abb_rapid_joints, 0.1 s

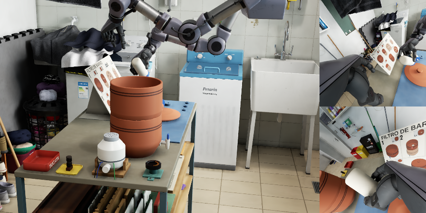R joints 18 0 88 44 -79 33, 548 -96 274, -22 85 -48, 91 1 -41, 43, tips 16 18 124, 23 76 126, 5 76 125, -12 43 56, -28 40 51. L joints 49 -7 74 25 -103 -25, 634 116 426, -21 -11 -97, -72 69 8, 41, tips 15 -8 125, 24 -84 126, 5 -43 74, -11 -40 66, -27 -38 60. Torso joints 743. Base. Camera 344 2094 754, 5 -96 -29, -100 -5 2
T_ROB_R: MoveAbsJ [17.7,0.4,87.9,44.5,-78.9,33.5], vmax, fine, tool0;
T_ROB_R: g_MoveTo 42.7;
T_ROB_R: Set_thumb [15.5,18.2,124.5];
T_ROB_R: Set_index [23.1,75.8,125.5];
T_ROB_R: Set_middle [5.0,75.8,125.3];
T_ROB_R: Set_ring [-11.8,43.3,55.6];
T_ROB_R: Set_little [-27.7,40.1,50.7];
T_ROB_L: MoveAbsJ [48.8,-7.1,74.2,24.7,-102.5,-24.8], vmax, fine, tool0;
T_ROB_L: g_MoveTo 40.8;
T_ROB_L: Set_thumb [15.2,-8.1,124.5];
T_ROB_L: Set_index [23.9,-84.4,125.7];
T_ROB_L: Set_middle [5.0,-43.4,74.5];
T_ROB_L: Set_ring [-11.3,-40.2,66.5];
T_ROB_L: Set_little [-27.0,-37.6,59.5];
Set_torso [743.2];
Set_base [0.0,0.0,0.0];

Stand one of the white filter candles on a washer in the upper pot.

T_ROB_R: MoveAbsJ [22.5,-2.0,80.5,52.2,-76.1,31.3], vmax, fine, tool0;
T_ROB_R: g_MoveTo 28.1;
T_ROB_R: Set_thumb [20.2,56.3,111.4];
T_ROB_R: Set_index [21.1,54.5,120.4];
T_ROB_R: Set_middle [5.0,56.2,119.1];
T_ROB_R: Set_ring [-11.6,42.5,56.3];
T_ROB_R: Set_little [-27.4,39.7,51.1];
T_ROB_L: MoveAbsJ [53.0,-8.6,67.1,26.9,-101.2,-25.8], vmax, fine, tool0;
T_ROB_L: g_MoveTo 41.0;
T_ROB_L: Set_thumb [15.3,-8.0,124.5];
T_ROB_L: Set_index [24.1,-84.6,125.7];
T_ROB_L: Set_middle [5.0,-43.8,74.5];
T_ROB_L: Set_ring [-11.3,-39.8,66.4];
T_ROB_L: Set_little [-27.1,-37.6,59.8];
